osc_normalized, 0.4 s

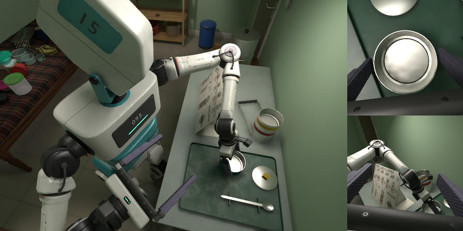R 345 -63 1275, 20 98 -7, 91 -21 -35, 128. L 486 225 885, 34 5 -94, 13 -99 0, 128. Base. Camera 470 -227 1732, -36 49 -79, 83 56 -3

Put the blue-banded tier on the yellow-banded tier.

[0.000, 0.000, 0.000, 0.000, 0.000, 0.000, -1.00, 0.000, -0.001, -0.085, 0.000, 0.000, 0.000, -1.00, 0.000, 0.000, 0.000]
